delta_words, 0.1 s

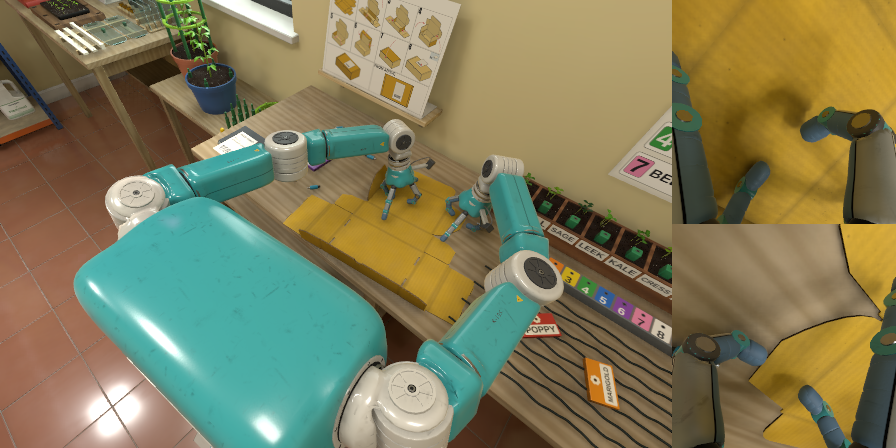R 369 717 574, -11 99 10, -73 -15 67, 40, tips 0 -27 111, 97 0 108, 0 27 111, -96 0 109. L 213 722 653, 20 97 -15, 78 -25 -57, 39, tips 0 26 111, 95 0 109, 0 -26 111, -97 0 108. Base. Camera 733, 2 79 61, 100 -3 0

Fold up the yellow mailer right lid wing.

R down 15 open 1t500500500i500500500m500501500r500500500 L down 9 open 1t500501500i501500499m500500500r499500500 B500500500
